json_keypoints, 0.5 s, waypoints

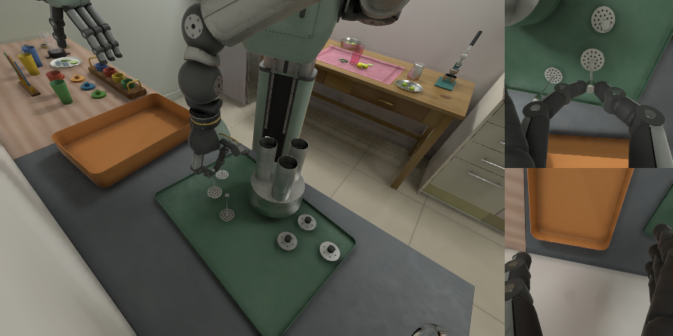R 436 -389 337, 0 0 -100, 0 100 0, 126, tips 0 -75 145, 23 74 147, 0 74 147, -23 74 147. L 495 -24 137, -7 2 -100, 94 -34 -7, 6, tips 0 15 145, 23 -96 135, 0 -9 146, -23 -98 133. Base. Camera 852 188 560, -67 -21 -71, -36 93 7
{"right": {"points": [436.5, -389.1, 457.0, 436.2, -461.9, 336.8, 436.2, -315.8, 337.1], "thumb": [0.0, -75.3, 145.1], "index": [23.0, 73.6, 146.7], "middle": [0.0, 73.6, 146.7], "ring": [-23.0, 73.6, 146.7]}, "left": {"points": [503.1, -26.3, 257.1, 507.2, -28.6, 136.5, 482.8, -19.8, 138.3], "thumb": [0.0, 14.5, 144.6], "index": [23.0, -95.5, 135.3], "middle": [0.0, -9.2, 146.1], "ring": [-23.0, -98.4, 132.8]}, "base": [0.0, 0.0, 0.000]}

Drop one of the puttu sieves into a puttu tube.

{"right": {"points": [435.8, -388.6, 457.3, 435.6, -461.9, 337.5, 435.5, -315.8, 337.1]}, "left": {"points": [498.7, -17.8, 367.2, 500.7, -18.3, 246.8, 481.9, -11.5, 248.1], "thumb": [0.0, 6.6, 141.7], "index": [23.0, -86.4, 141.2], "middle": [0.0, 2.6, 140.5], "ring": [-23.0, -90.8, 139.3]}, "base": [0.0, 0.2, 0.000]}
